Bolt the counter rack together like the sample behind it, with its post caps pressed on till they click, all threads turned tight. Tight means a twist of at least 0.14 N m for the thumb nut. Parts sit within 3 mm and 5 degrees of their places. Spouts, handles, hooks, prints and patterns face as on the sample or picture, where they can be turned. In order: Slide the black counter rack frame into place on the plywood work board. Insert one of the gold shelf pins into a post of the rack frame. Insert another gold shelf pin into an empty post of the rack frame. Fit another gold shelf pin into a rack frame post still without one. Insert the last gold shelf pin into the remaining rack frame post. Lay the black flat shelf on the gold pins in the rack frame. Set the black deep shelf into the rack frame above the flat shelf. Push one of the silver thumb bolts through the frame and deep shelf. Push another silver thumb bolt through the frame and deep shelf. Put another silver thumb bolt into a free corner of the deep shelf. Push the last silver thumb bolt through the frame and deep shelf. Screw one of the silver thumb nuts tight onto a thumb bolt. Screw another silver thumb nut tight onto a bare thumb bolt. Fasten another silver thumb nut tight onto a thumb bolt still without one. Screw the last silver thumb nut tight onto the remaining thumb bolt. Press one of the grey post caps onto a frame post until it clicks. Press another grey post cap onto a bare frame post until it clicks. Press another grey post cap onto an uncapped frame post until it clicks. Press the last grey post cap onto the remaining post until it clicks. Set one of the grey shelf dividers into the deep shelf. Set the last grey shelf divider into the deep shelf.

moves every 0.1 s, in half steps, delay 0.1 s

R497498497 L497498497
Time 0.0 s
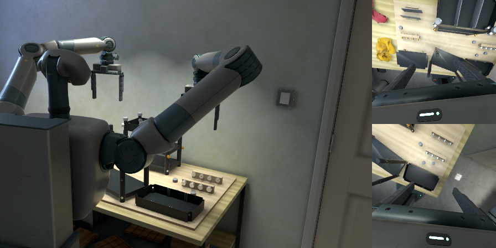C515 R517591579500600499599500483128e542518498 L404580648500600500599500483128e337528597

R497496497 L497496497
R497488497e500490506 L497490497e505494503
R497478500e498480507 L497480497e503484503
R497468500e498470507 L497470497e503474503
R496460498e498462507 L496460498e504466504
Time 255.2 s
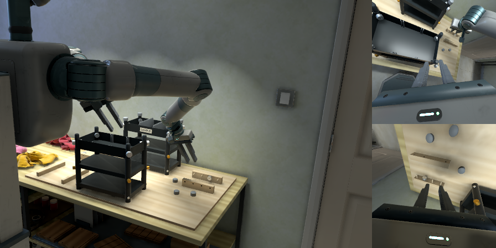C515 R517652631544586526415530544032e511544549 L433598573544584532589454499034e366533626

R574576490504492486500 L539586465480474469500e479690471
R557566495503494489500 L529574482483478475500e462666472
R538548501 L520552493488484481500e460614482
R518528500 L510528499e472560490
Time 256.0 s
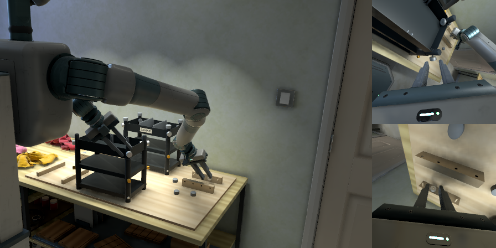C515 R534671629551580531416538539032e510560546 L444617566557576531572436525034e365572618

hold
hold
L494498500
R497496500 L493498501
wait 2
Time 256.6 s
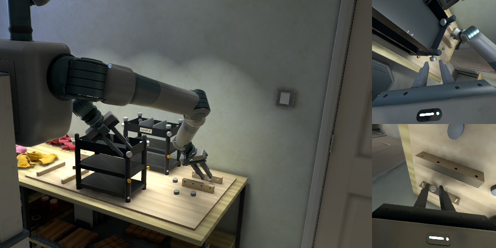C515 R534671630551580531416538539032e510560546 L443617566557576531572436525034e364572619

R496496498
hold
hold
R504506502 L507512505499500499500e483524496
R512516505 L515524508e475544490
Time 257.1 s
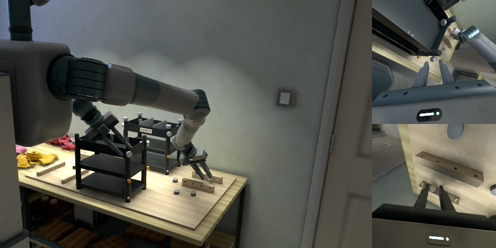C515 R534671630551580531416538539032e510560546 L443617566557576531572436525034e364572619

R514524506 L521532511e468564483
R512522508 L521528511e470562479
R508514503 L514520506e478544485
R503504500500498500468 L505508503500500500466
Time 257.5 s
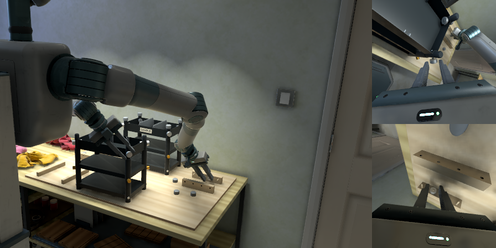C515 R537675631551580531416538539032e508563547 L447622568557576530572436526034e360581616

hold
hold
hold
R496498496
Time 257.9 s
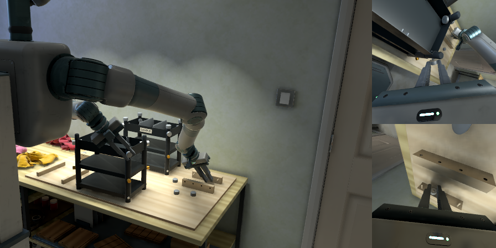C515 R538675631551580531416538539019e507564547 L448623569557576530572436526023e359583615

R488498481e508508488 L497498500499500499500e487510501
R479496465500502500500e520510471 L496496501496500498500e479520497
R474484456501512507500e526500469 L496496501495498497500e473526494
R471466456502524514500 L496496501495498497500e473526494
